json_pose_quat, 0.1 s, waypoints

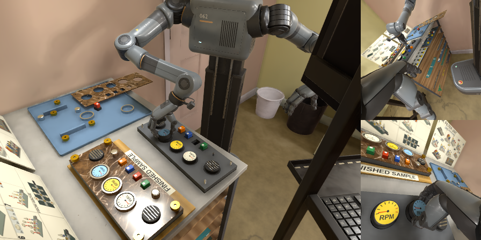R 510 -64 933, 1 8 -100, 54 -84 -6, 42, tips 17 17 124, 26 76 125, 6 76 124, -13 42 57. L 201 400 1002, 0 0 -100, -50 87 0, 96, tips 17 13 122, 29 -106 123, 6 -107 125, -18 -107 121. Base. Camera 1136 294 1533, -73 -33 -60, -43 90 1
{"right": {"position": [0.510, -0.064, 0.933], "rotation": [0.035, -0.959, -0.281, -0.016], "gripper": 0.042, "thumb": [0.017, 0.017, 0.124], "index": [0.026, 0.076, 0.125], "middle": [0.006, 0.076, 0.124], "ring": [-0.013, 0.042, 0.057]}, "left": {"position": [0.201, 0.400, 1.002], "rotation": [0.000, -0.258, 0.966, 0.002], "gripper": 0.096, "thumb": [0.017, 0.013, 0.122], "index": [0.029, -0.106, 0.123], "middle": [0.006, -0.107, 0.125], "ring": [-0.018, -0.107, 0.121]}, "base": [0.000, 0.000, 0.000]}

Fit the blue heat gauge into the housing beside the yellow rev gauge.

{"right": {"position": [0.509, -0.060, 0.920], "rotation": [0.002, -0.960, -0.281, -0.002], "gripper": 0.028, "thumb": [0.019, 0.036, 0.121], "index": [0.025, 0.066, 0.124], "middle": [0.006, 0.067, 0.122], "ring": [-0.013, 0.041, 0.058]}, "left": {"position": [0.202, 0.400, 1.002], "rotation": [-0.001, -0.261, 0.965, 0.001]}}
